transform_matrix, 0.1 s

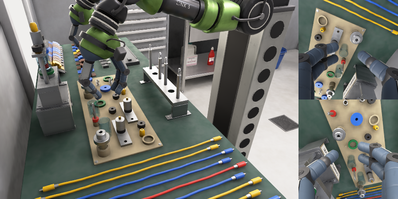R 531 -107 210, -1 0 -100, -97 23 1, 33, tips 0 -25 145, 12 24 147, -12 24 147. L 535 234 209, -1 0 -100, 96 28 -1, 32, tips 0 25 145, 12 -24 146, -12 -24 146. Base. Camera 605 718 478, -30 -79 -53, -93 36 -2
right matrix: -0.232 -0.973 -0.009 0.531 -0.973 0.232 -0.002 -0.107 0.004 0.008 -1.000 0.210; gripper: 0.033; thumb: 0.000 -0.025 0.145; index: 0.012 0.024 0.147; middle: -0.012 0.024 0.147
left matrix: -0.277 0.961 -0.010 0.535 0.961 0.277 -0.005 0.234 -0.002 -0.010 -1.000 0.209; gripper: 0.032; thumb: 0.000 0.025 0.145; index: 0.012 -0.024 0.146; middle: -0.012 -0.024 0.146
base: 0.000 0.000 0.000

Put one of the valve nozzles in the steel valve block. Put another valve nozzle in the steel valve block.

right matrix: -0.197 -0.980 -0.001 0.554 -0.980 0.197 -0.004 -0.112 0.004 0.000 -1.000 0.151
left matrix: -0.310 0.951 -0.001 0.558 0.951 0.310 0.002 0.229 0.002 0.000 -1.000 0.150; thumb: 0.000 0.025 0.146
